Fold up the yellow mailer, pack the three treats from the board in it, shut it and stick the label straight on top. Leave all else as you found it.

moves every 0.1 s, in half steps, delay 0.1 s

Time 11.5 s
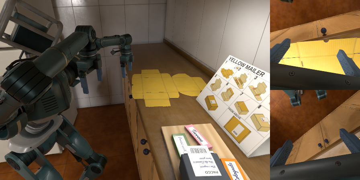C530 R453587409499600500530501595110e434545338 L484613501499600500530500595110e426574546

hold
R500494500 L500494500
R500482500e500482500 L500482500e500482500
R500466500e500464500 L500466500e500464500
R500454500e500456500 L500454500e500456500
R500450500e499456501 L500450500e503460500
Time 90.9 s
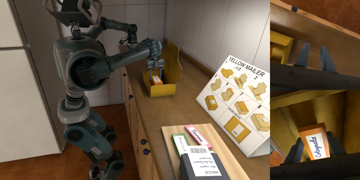C530 R532631508503598479599500516053e517558448 L493605545500600500470500595026e436546594

R501540501
R500528500
R500514500
hold
hold
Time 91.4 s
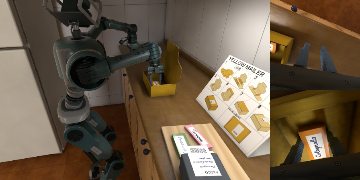C530 R532638508504598479599500516053e517562449 L493605545500600500470500595026e436546594

R500500500501500501517
hold
R500500500
hold
R500494500
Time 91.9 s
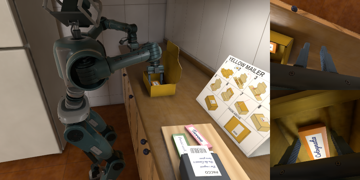C530 R532638508503598480599500516070e517562448 L493605545500600500470500595026e436546594

R497468500
R496438499
R496426499
R497428492
R500438452510500501500
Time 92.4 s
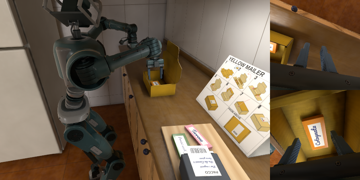C530 R531623507503598480599500516070e517553446 L493605545500600500470500595026e436546594

R501452409519500503500
R502462384523500504500
R504468382521502503500e503478341
R505476381516502503500e489488353
R505486378509502502500e480502364
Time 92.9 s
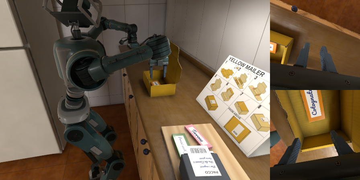C530 R533613482501600497599499515070e521546414 L493605545500600500470500595026e436547594

R508496375504502501500e471510374
R510502372501502501500e461514382
R510504372499502501500e454518389
R510506372499504501500e448524397
R510506375e441528404
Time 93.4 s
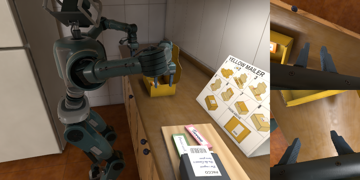C530 R536613444500600501599500513070e510550374 L493605545500600500470500595026e436546594

R510506375
R510502375499502499500
R510504375499504499500
R512504373
R513504375497504500500
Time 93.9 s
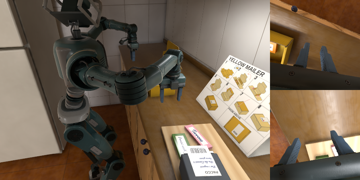C530 R539614413500600501599500511070e495559355 L493605545500600500470500595026e436546594

R512504376
R510502375500504500500
R510502372
R511504383497502500500
R508502429497502500500
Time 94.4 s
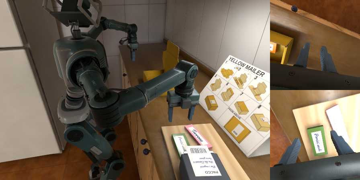C530 R542614379500600501600500508070e478569344 L493605545500600500470500595026e436546594

R503500476
hold
hold
hold
hold
R500500503
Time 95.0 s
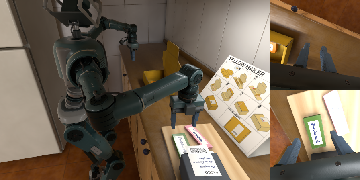C530 R543615373500600500600500507070e475571343 L493605545500600500470500595026e436546594

hold
hold
hold
R499536483
R498568466
